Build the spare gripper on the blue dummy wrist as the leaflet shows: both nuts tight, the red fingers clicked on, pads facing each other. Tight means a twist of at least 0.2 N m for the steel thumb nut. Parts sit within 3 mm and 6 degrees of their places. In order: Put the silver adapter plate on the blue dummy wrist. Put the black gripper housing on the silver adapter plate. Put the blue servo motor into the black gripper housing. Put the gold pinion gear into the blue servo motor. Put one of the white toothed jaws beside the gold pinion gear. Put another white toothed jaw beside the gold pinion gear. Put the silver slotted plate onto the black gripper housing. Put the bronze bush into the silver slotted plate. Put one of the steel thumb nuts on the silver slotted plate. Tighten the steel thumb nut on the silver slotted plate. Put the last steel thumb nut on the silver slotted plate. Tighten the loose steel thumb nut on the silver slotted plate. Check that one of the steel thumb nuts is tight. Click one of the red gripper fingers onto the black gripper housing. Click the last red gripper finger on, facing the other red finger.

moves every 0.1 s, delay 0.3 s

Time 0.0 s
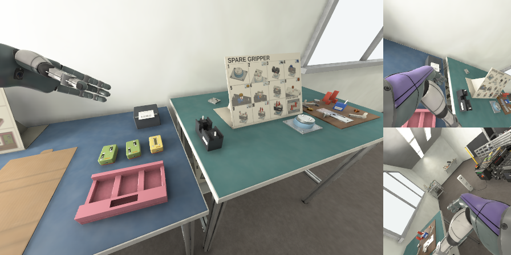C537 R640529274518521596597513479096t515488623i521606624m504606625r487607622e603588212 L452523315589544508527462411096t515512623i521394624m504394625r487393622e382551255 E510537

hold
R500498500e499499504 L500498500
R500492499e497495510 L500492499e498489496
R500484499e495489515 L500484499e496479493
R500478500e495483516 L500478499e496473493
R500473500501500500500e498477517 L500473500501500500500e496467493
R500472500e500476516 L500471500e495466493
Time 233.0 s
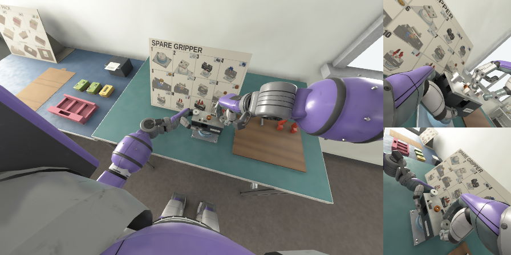C561 R532603317501600500448501585026t515526624i524567625m507568625r490540565e611539265 L514621323594519471471500404050t515486624i521421625m504421625r488421621e435602246 E515561

R500500502500466501500
R499500502500466501500e494514507
R499500501500464500500e492526508
R500500500500459500500
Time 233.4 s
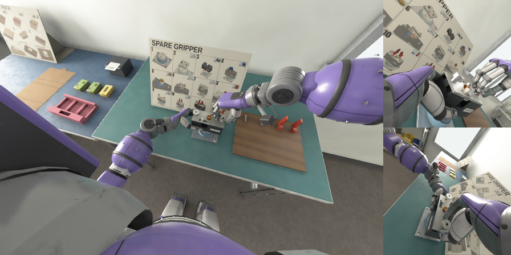C561 R533603317501600500411501545026t515526624i524567625m507568625r490540566e611529266 L514621323594519471471500404050t515486624i521421625m504421625r488421621e435602246 E515561

R500500500500452500500
R499500500500449500500
R499500500500448500500i500499500m500499500e465503531
R500500501500447499500t500503500i500496500m500496500
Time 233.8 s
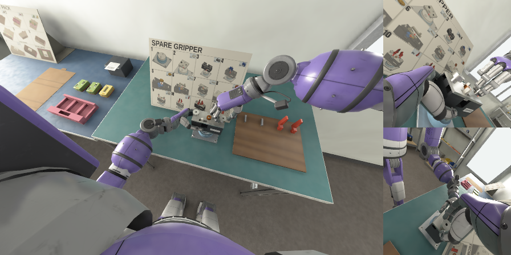C561 R533603317500600500400500490026t515526624i524567625m507568625r490540566e607536270 L514620323594519471471500404050t515486624i521421625m504421625r488421621e435602245 E515561

R500500501500450499500
R500500501500464499500
R500500501500481499500t500501500i499500500m499500500
R501501500500495499500t500511497i499495498m499496498r500500498
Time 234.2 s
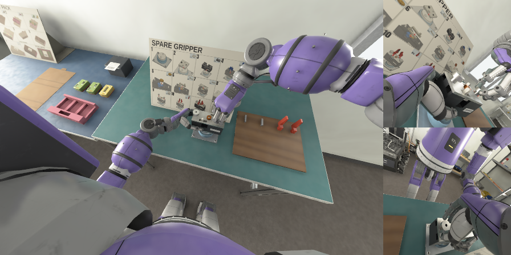C561 R532603317499600500433500426023t515527624i524565625m507565625r490540566e594539282 L514620323594519471471500404050t515486624i521421625m504421625r488421621e435602245 E515561

R501501500500505499500t502522493i499490497m499491496r500500497e503496499
R500501500500525499500t502526491i499488496m500489495
R500501500501545499500r500500497
R501501500500556500500t503523492i498488496m500489496r500500497e542499469
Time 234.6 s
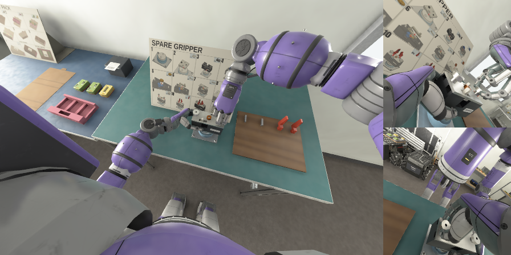C561 R532603317499600500452499412019t515529623i523563625m506563624r490540565e586539287 L514620323594519471471500404050t515486624i521421625m504421625r488421621e435602245 E515561

R501500500500559501500t503521493i498489497m500490497
R500500500500557501500t503518494i498491497m500492497r500500497
R501501500501556500500t502514496i498493498m500494498e529483472
R501501500501549500500t502511497i499495498m499495498r500501497
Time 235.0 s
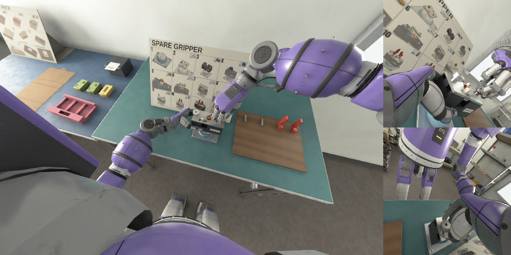C561 R532603317501600500410500457017t515531623i524562625m506562624r490540561e597539279 L514620323594519471470500404050t515486624i521421625m504421625r488421621e435602246 E515561

R500500500500542501500t501509498i499495499m499496499e512478487
R500501499500536501500t501508498r500501498e508493489
R499501499500536501500i499495499r500501499e508515487
R499501499500539501500t501508498m500496499e506538485
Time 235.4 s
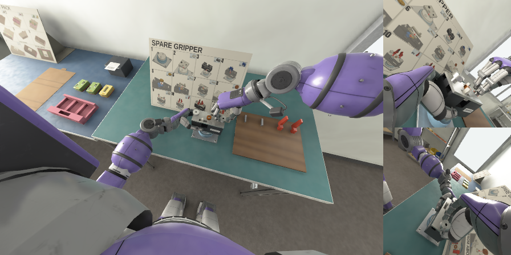C561 R533603317501600500404501529018t516530624i524563625m506563624r490541558e610533268 L514620323594519471470500404050t515486624i521421625m504421625r488421621e435602245 E515561

R500501500500543500500t502508498i499496499m500497499r500501499e500546488
R501501501500549500500
R500501501500555500500t503507498
R500500501500557499500t502507498
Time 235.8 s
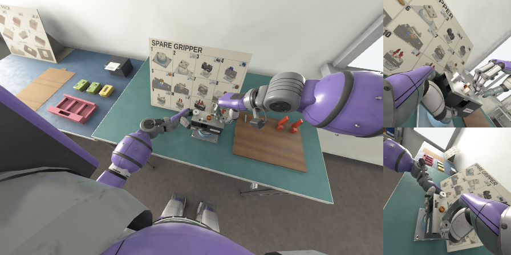C561 R532603316500600500433500574018t515529624i523563625m506563625r490542556e613537263 L514620322594519471470500404050t515486624i521421625m504421625r488421621e435602245 E515561

R500500501500559499500i500496499e461524532
R500501500500558499500t500503500i500498500m500499500
R500501500500557499500t499500500i500501500m500501500e453518531
R499500500500541499500t500499500m500502500e464506525
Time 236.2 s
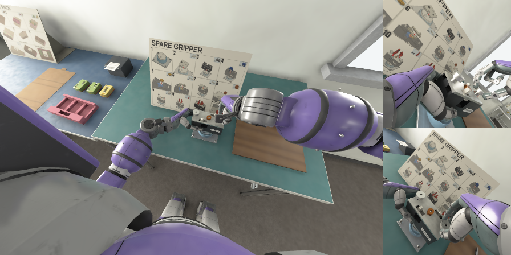C561 R532603317499600499505501600019t516529624i523563625m506563625r490543555e606552266 L514620322594519471470500404050t515486624i521421625m504421625r488421621e435602245 E515561

R499500500499522498500t501499500i500502500m500502500e481494517
R501501500499491498500t501499500i500503500m500502500
R501500500500466499500i500502500e528478490
R501500499500452500500
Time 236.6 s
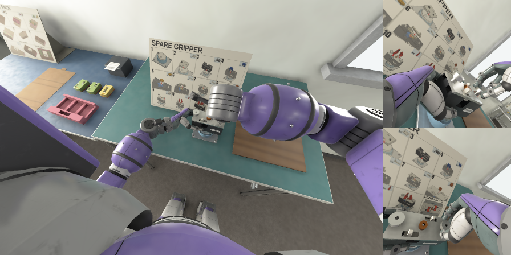C561 R532603317499600501566500575022t515527624i523564625m506565625r490543555e590559278 L514620322594519471470500404050t515486624i521421625m504421625r488421621e435602245 E515561

R500500499499447500500
R500500499500447500500i500501500r500500501e537475472
R500500500500446500500m500501500r500499503
R501500500500447500500i500501500r500498506
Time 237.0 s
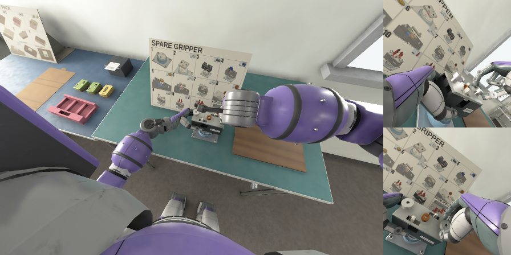C561 R532603317500600500525500597024t516527624i523566625m506566625r490543555e598551275 L514620323594519471471500404050t515486624i521421625m504421625r488421621e435602245 E515561

R501500500500449501500t499499500i500501500r500498506
R501499500500453501500m501501500r500499506e508470496
R501498501500460501500r500499504
R500499502500463501500r500500503
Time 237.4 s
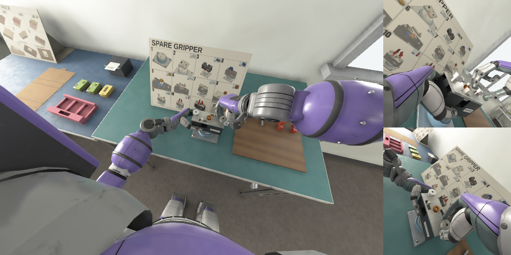C561 R532603316501600500452501588025t516527624i523567625m506567625r490541560e610541265 L514620322594519471471500404050t515486624i521421625m504421625r488421621e435602245 E515561

R500500502500464501500
R500499502500465500500e493511508
R500499501500464500500e491525507
R500500500500458500500
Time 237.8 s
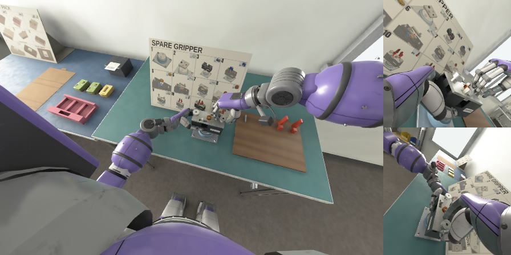C561 R532603316501600500412501547027t515526624i523568625m507568625r490540565e612531265 L514620323594519471471500404050t515486624i521421625m504421625r488421621e435602245 E515561

R500500501500452500500
R499501501500448500500
R499501501500448500500t500501500i500498500m500499500e465504532
R500501500500449500500i500499500m499500500
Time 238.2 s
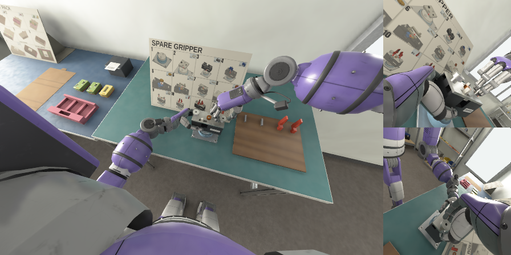C561 R533603317500600500400501493027t515526624i523568625m507568625r490540566e608537270 L514621323594519471471500404050t515486624i521421625m504421625r488421621e435602246 E515561

R500500500500449499500t501510498i500495499m499496499r500500499
R500500500500462499500t500503500i500497500m500497500r500500501
R500500501500479498500t500506499i500497500m500498500r500499500e482495512
R500500501500492498500t501516495i499493498m500495498r500500498
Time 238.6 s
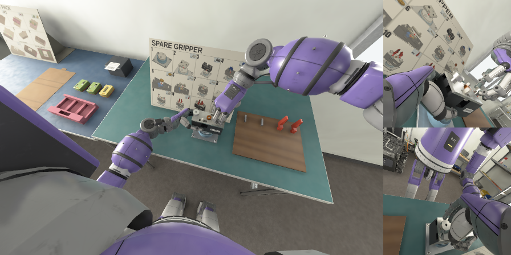C561 R532603317498600500432499427025t515527624i523567625m506567625r490540566e594540281 L514621323594519471471500404050t515486624i521421625m504421625r488421621e435602245 E515561

Rt502526491i498489496m500490496r500500497
Rt502522492m500492496r500500497
R500500500t501521493i499489497m500491497r500500497
Rt501518494i499490497m500492497r500500497
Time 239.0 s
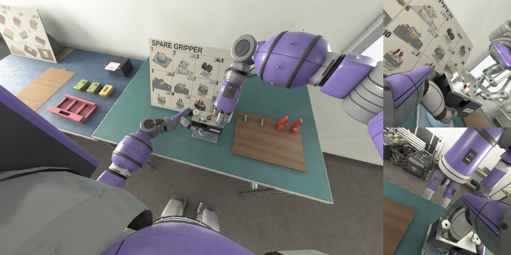C561 R532603317500600500455499411018t516531624i523563625m506564624r490540564e586539287 L514621323594519471470500404050t515486624i521421625m504421625r488421621e435602246 E515561

R500500500500502500500t501517495i499491498m500494498r500500497
R500501500500506500500t500514495i499493498m499495498r500501497
R500501500500523500500t500512497i499494499m499496499
R500501500501543500500t501510497i499495498m500497499r500501498e534501478
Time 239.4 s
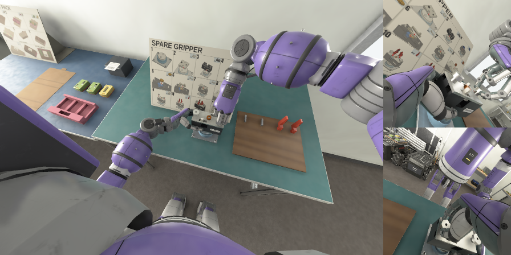C561 R532603317500600500454500411017t516531624i524563625m507563624r490540561e586539287 L514621323594519471470500405050t515486624i521421625m504421625r488421621e435602246 E515561

R501501500501555500500t501509498i499496499r500501498
R500500500500558501500t501508498m500498500e541497466
R500500500500557501500m500498499r500501499
R501501501500555501500t501508498i499496499
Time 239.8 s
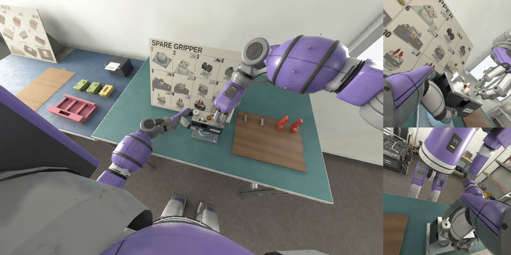C561 R532603317501600501422501438018t515530624i524563625m506563624r490541558e593540283 L514620322594519471470500405050t515486624i521421625m504421625r488421621e435602245 E515561

R500501501500550501500t501507498i499497499m500498499e522486477
R500500500500543501500
R499500500500538501500t501508498i499496498m500497499e510496487
R499500500500539501500t502510497i499494498m500496499e507515486
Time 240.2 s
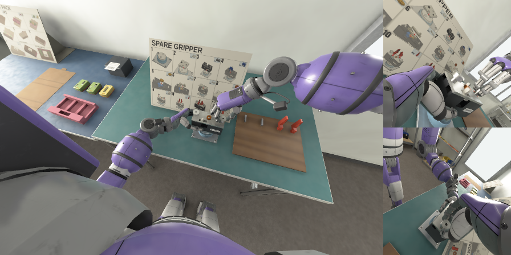C561 R533603317501600500401501513018t515530624i524563625m506564624r490543556e608538270 L514620323594519471470500404050t515486624i521421625m504421625r488421621e435602246 E515561

R500501500500540500500t502512497m500495499
R500501500500543500500t503514496i499493498m500494498
R500500501500548500500
R500500502500554500500
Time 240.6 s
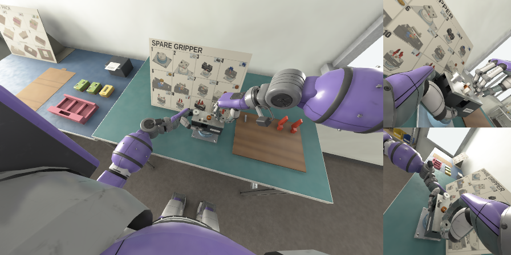C561 R532603316500600500423500564018t515530624i524563625m506564624r490543556e612536263 L514621323594519471470500404050t515486624i521421625m504421625r488421621e435602246 E515561

R500500502500558500500t502512497
R500500501501558499500t502511497i499494498m500495498e462529530
R500500501500559499500t501505499i499498500m500498500
R500500501500557499500t500500499i500501500m500501500e452521531
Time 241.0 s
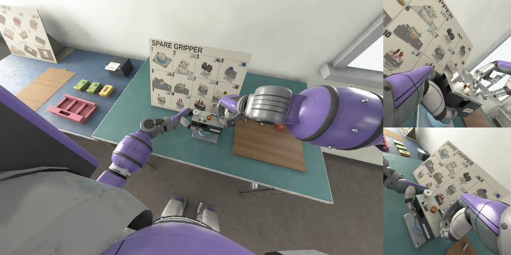C561 R532603317499600499483501599017t516531624i524563625m506564624r490543556e609547264 L514621323594519471470500404050t515486624i521421625m504421625r488421621e435602246 E515561

R500500500499543499500t500499500i500502500m500502500e463509525
R500500500499521498500t500499500i500502500m500502500e481496516
R501501500499492498500i500502500m500502500
R500500500500466499500e527478490
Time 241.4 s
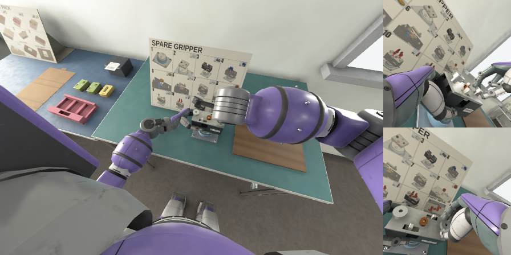C561 R532603317498600501560500580020t515529624i524564625m507565625r490543556e593558275 L514620323594519471471500404050t515486624i521421625m504421625r488421621e435602245 E515561

R501501500500451500500
R501500500500447500500
R501500500500447500500e538475471
R501500500500447500500m500499500
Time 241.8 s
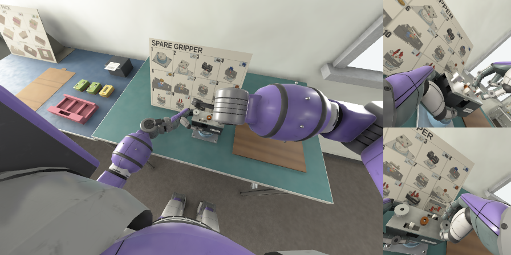C561 R532603317500600500542500591023t515528624i524566625m507567625r490543556e593554277 L514620322594519471471500404050t515486624i521421625m504421625r488421621e435602245 E515561

R501500500500447500500
R501500499499449500500
R500499500500454501500e507470498
R500499502500460501500t500499500
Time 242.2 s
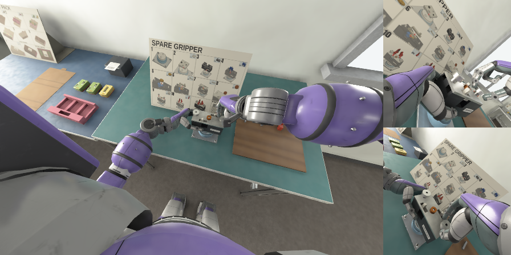C561 R532603316501600500468500595023t515528624i524566625m507567625r490543556e608544267 L514620322594519471471500404050t515486624i521421625m504421625r488421621e435602245 E515561

R501499502500464501500
R501500502500465501500
R501500502500465500500m500501500r500499502e493512507
R499500501500464500500t500499500i500501500r500499505e491525507
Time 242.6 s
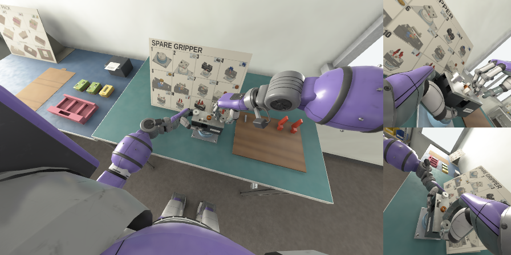C561 R532603316501600500418501558023t515528624i524566625m507566625r490543556e612533265 L514620322594519471471500404050t515486624i521421625m504421625r488421621e435602245 E515561

R499500500500458500500r500498506
R500500500500452500500i500501500m500501500r500499506
R500500501499449500500r500499505
R500500501499447500500t500501500i499500500m500499500e465505532
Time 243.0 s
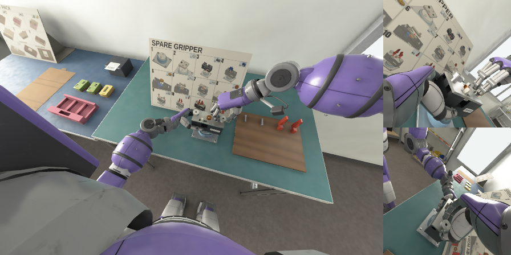C561 R533603317500600500400500509025t515527624i524567625m507567625r490541560e609535268 L514621323594519471471500404050t515486624i521421625m504421625r488421621e435602246 E515561

R499501500500447500500m499500500 Lt500463490i500521496m500511497r500504500
R500500500501448499500t501509498i499496499m500496499r500500499
R500500501500463499500t500503500i500498500m500497500r500500501e471496520
R500500501500479499500i500500501m500499500r500500501
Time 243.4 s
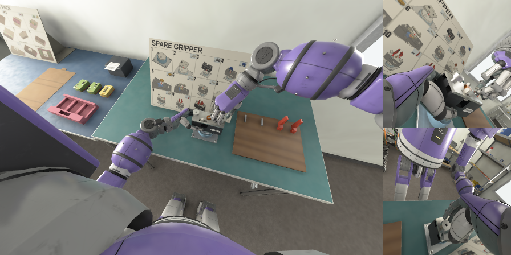C561 R533603317499600500420499440025t515527624i524567625m507567625r490540565e598540278 L514620322594519471471500404050t515486624i521421625m504421625r488421621e435602245 E515561

R500501500500494498500t500513496i500496499m500496498r500500499
R501501500501504498500t502523492i499490497m499491496r500500497
R500501500501523499500t502525490i499490496m499490496
R500500500500543500500i498489497m499489496r500500497e533501478
